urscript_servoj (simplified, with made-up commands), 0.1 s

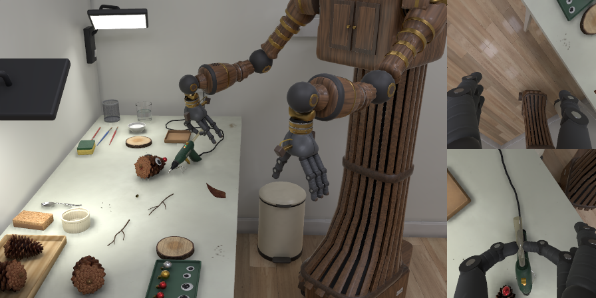R joints 7 35 77 29 -100 -111, 413 -516 111, -25 -6 -97, -22 97 -1, 5, tips 0 -14 129, 23 90 138, 0 9 131, -23 90 138. L joints 48 0 54 0 -102 90, 699 237 264, 0 0 -100, 0 -100 0, 126, tips 0 76 145, 23 -74 147, 0 -74 147, -23 -74 147. Torso joints 910. Camera 1637 986 860, -62 -68 -39, -74 67 0
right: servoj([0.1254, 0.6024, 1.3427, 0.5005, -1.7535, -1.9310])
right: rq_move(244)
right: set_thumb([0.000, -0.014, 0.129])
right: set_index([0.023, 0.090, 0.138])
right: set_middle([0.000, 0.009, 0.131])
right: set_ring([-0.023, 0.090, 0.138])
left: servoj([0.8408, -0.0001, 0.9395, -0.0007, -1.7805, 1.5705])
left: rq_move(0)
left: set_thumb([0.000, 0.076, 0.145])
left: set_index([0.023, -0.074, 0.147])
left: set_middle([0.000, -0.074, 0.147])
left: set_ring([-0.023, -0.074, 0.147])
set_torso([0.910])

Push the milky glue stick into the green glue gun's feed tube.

right: servoj([0.1285, 0.5987, 1.3366, 0.4961, -1.7510, -1.9335])
right: rq_move(255)
right: set_thumb([0.000, -0.011, 0.128])
right: set_index([0.023, 0.090, 0.139])
right: set_middle([0.000, 0.005, 0.128])
right: set_ring([-0.023, 0.090, 0.139])
